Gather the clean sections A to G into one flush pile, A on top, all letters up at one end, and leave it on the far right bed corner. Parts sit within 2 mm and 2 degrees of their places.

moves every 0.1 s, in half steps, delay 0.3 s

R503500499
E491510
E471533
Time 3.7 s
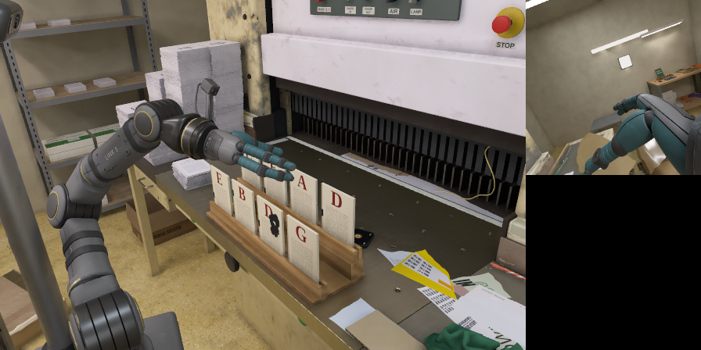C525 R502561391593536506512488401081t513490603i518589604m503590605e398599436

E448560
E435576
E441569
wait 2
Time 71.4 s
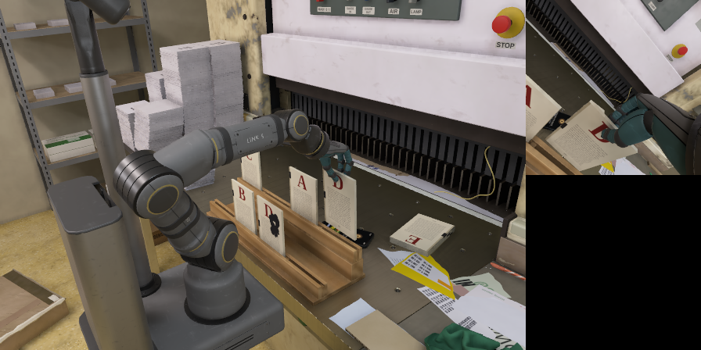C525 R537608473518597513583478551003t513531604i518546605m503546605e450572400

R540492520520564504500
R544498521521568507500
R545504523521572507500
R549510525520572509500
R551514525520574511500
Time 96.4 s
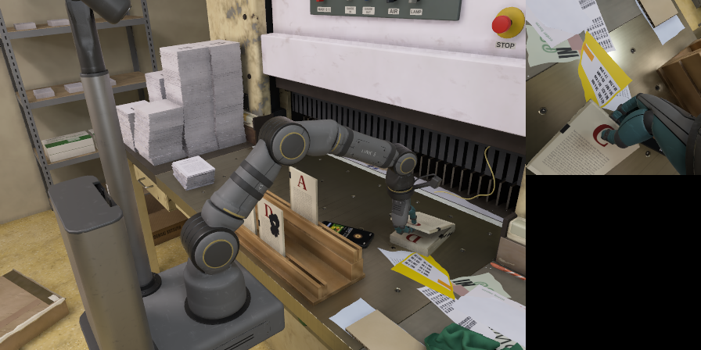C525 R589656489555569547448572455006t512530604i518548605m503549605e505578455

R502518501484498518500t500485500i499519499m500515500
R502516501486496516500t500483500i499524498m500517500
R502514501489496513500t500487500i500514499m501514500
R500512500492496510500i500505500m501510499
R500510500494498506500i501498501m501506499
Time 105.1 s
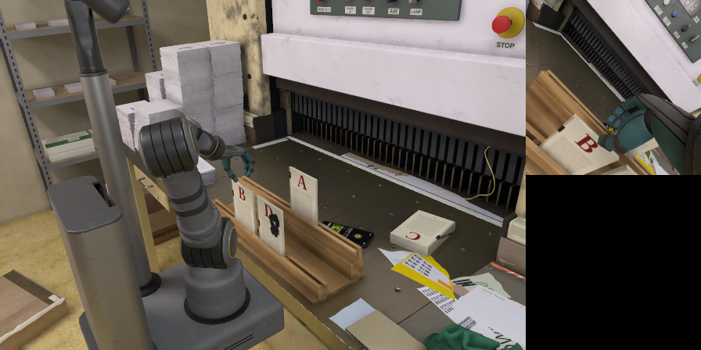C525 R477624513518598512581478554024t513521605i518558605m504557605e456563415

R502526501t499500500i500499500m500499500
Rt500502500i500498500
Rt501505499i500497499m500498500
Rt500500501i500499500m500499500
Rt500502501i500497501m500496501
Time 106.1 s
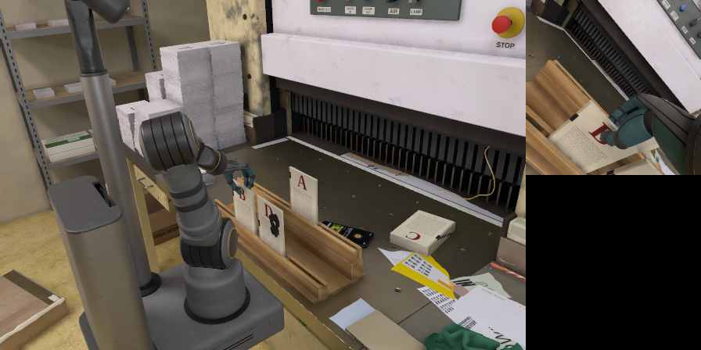C525 R477633513518598511581478554011t513528605i517552606m504552606e456562419

Rt500502499m500498499
Rt500506498i500496498m500498498
Rt501510496i500495497m500497498
hold
Rt501510497i499494498
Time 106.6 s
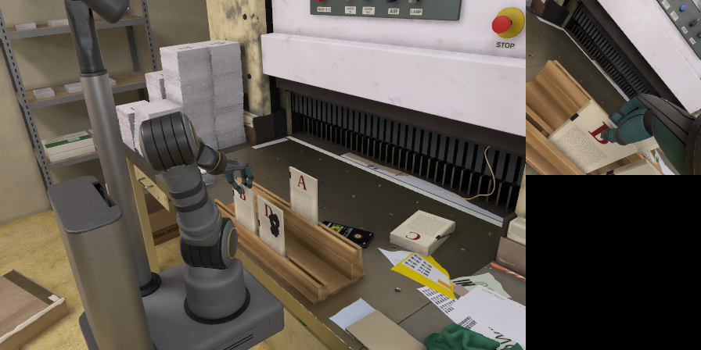C525 R477633513518598512581478555004t513531605i518546606m504547606e456562419

Ri499494498m500496498
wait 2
R503490499
R503482499e508502490
R503468499
R503458499
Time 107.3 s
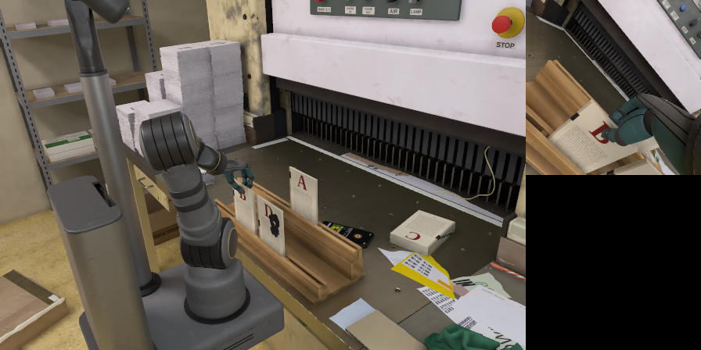C525 R477633513518598511581478555002t513532605i517546605m503547606e456562419

R502446501
R504438501501502503500
R509434505505510504500
R518434508508520507500
R527436513511532512500
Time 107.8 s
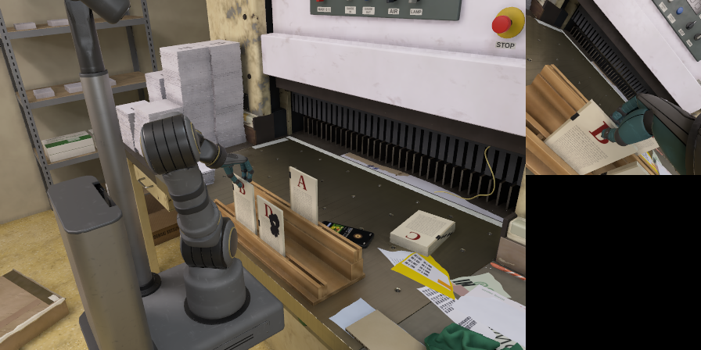C525 R477627513518598512581478554002t513532605i517546605m503547606e457562416

R536440518514542515500
R546446521517550518500
R554452522519558519500
R562456523521564520500
R568462523520568521500
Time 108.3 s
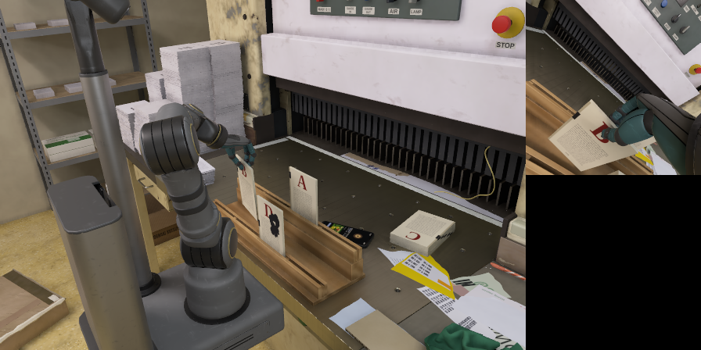C525 R480615515515598514589481541002t513532605i517546605m503546605e456562417

R575466521520570521500
R580472520520570521500
R587476518518570521500
R592482516518570521500
R597488511518572523500
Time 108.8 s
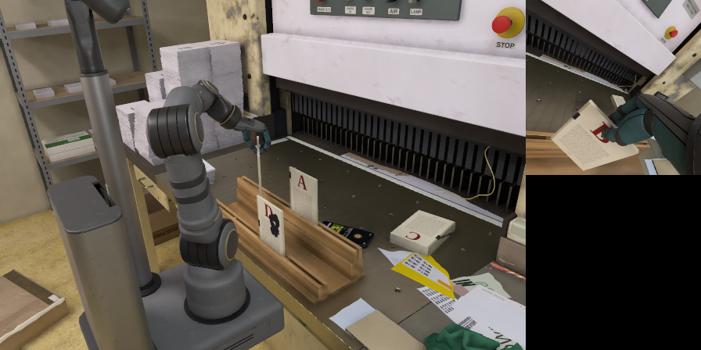C525 R491606519509597522600491499002t513532605i517546605m503546605e458560428

R601494506520572523500
R606500499520570521500
R610506492522570522500
R614514485525570521500
R619522478527570520500
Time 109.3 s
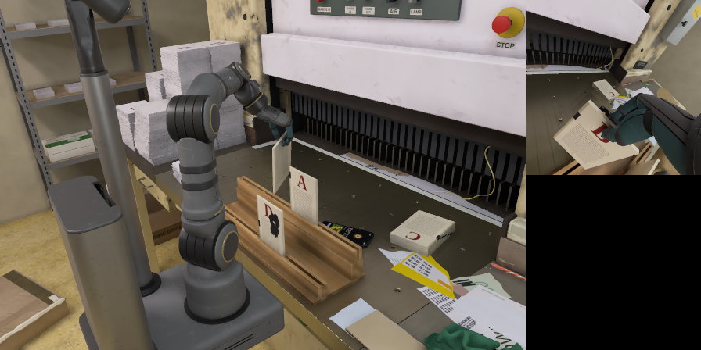C525 R508603523507595531587509452002t513532605i517546605m503546605e464559442

R621528471528570518500t500510497m500498500
R623534465528568516500
R625538461531568515500
R626542457531568515500
R627546454534568513500
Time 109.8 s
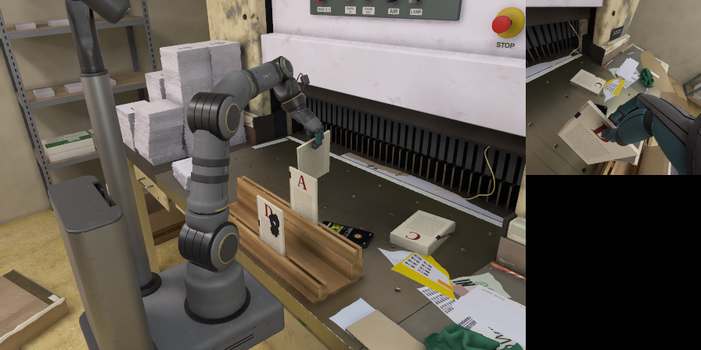C525 R531606521511590542554530421002t513532605i517546605m503546605e473561451

R626548451534566511500
R622550450535564509500
R618550449535562509500
R614552449535560508500
R611550451535556508500
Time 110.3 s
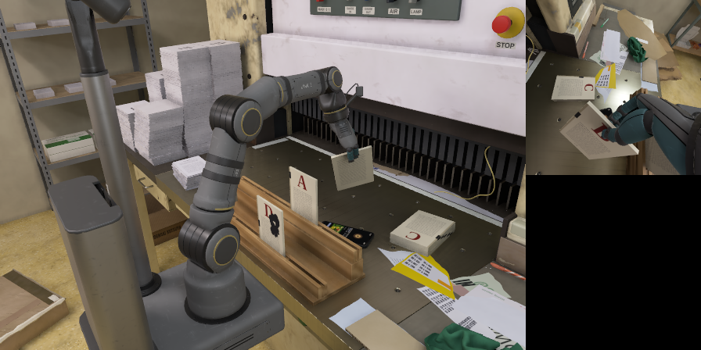C525 R555614513524582553511552415002t512532605i517546605m503547606e483565456

R604550452536552506500
R597548454535548503500
R586546457533544502500
R576542462529540501500
R563538468523532501500
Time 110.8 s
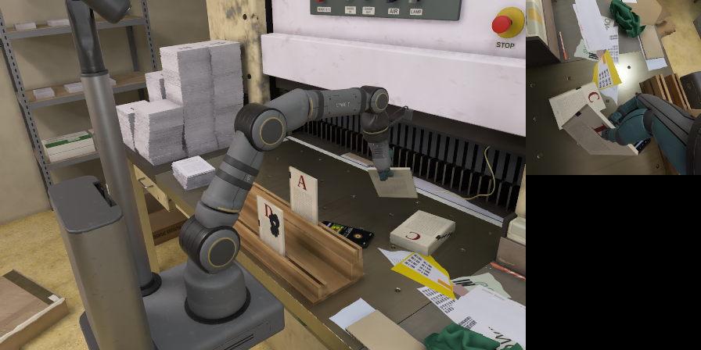C525 R578624504542571557475570432002t512532605i517546605m503547606e495571457

R551532475519524500500
R532522481513516500500
R516512489
R506504496
hold
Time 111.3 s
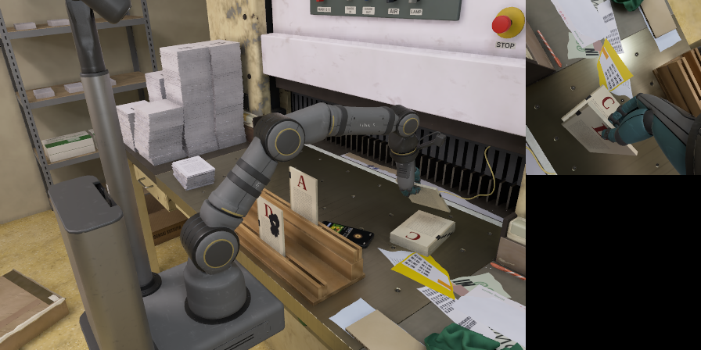C525 R593632497555561557460580455002t512532605i517546605m503547606e503576455

hold
hold
hold
hold
R498498499m500497498
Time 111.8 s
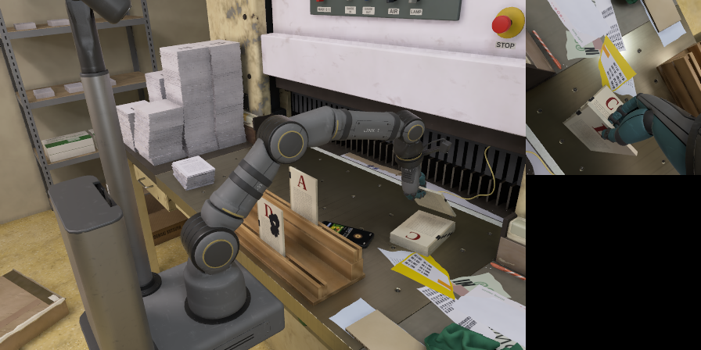C525 R596633496558559557458581459002t512532605i517546605m503547606e505577455

hold
hold
hold
R500510500
R498522499498500499500
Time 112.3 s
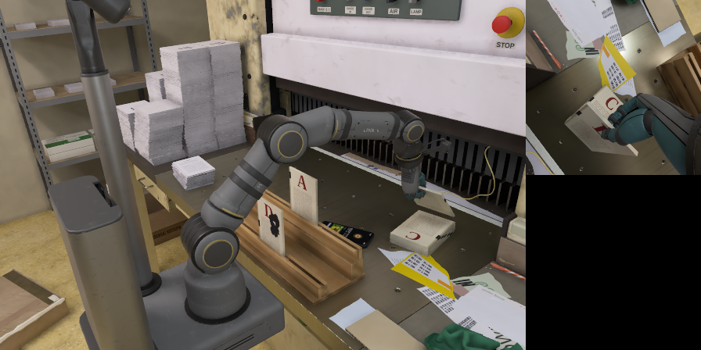C525 R595633496558559557458581459002t512532605i517546605m503546605e504577455

R498528499
R500528500
R500522500
R498520499
R494520494498500499500
